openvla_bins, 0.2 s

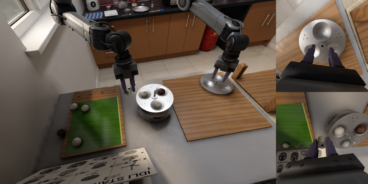R -41 -13 600, 12 82 56, 96 -25 16, 28. L 460 -81 755, 5 68 74, 83 39 -41, 45. Base. Camera 587, -5 -68 -74

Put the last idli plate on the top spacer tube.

168 121 120 125 101 99 44 128 128 128 128 128 128 123 128 128 128
